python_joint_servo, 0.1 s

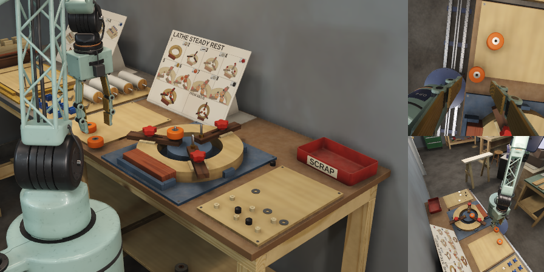R joints 46 8 140 -1 32 134, 322 -308 92, 0 0 -100, 0 -100 0, 76. Torso joints 10. Camera -1154 538 827, 67 -60 -43, -67 -74 -1
arm.servo_j([0.808, 0.144, 2.440, -0.011, 0.557, 2.344])
arm.gripper.move(0.076)
torso.move(0.010)

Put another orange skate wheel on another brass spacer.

arm.servo_j([0.795, 0.183, 2.447, 0.004, 0.511, 2.344])
